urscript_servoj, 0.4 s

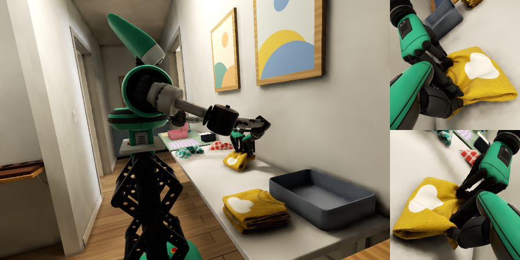R joints 63 31 -73 67 105 -61 -69, 526 -65 78, 1 8 -100, 0 100 8, 0, tips 14 37 125, 21 52 126, 3 52 125, -13 48 122, -28 50 110. L joints 52 26 -56 71 88 -64 -61, 520 38 78, 2 -10 -100, -7 99 -10, 0, tips 14 -37 125, 21 -50 126, 4 -50 125, -13 -47 122, -28 -48 110. Torso joints 330. Base. Camera -28 -964 408, 28 95 -16, 95 -29 -9
servoj([1.0911, 0.5329, -1.2666, 1.1696, 1.8294, -1.0559, -1.2070]) # right
rq_move(255) # right
set_thumb([0.014, 0.037, 0.125]) # right
set_index([0.021, 0.052, 0.126]) # right
set_middle([0.003, 0.052, 0.125]) # right
set_ring([-0.013, 0.048, 0.122]) # right
set_little([-0.028, 0.050, 0.110]) # right
servoj([0.9082, 0.4583, -0.9858, 1.2437, 1.5394, -1.1152, -1.0585]) # left
rq_move(255) # left
set_thumb([0.014, -0.037, 0.125]) # left
set_index([0.021, -0.050, 0.126]) # left
set_middle([0.004, -0.050, 0.125]) # left
set_ring([-0.013, -0.047, 0.122]) # left
set_little([-0.028, -0.048, 0.110]) # left
set_torso([0.330])
set_base([0.000, 0.000, 0.0000])

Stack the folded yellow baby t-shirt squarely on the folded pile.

servoj([1.1214, 0.6188, -1.2844, 1.3293, 1.8287, -1.0488, -1.1078]) # right
set_thumb([0.020, 0.077, 0.103]) # right
set_index([0.019, 0.030, 0.115]) # right
set_middle([0.005, 0.041, 0.120]) # right
set_ring([-0.013, 0.047, 0.122]) # right
set_little([-0.027, 0.049, 0.110]) # right
servoj([0.9041, 0.5271, -0.9747, 1.3973, 1.5272, -1.1375, -0.9553]) # left
set_thumb([0.021, -0.077, 0.102]) # left
set_index([0.019, -0.027, 0.114]) # left
set_middle([0.005, -0.039, 0.120]) # left
set_ring([-0.013, -0.048, 0.122]) # left
set_base([0.000, 0.000, -0.0001])
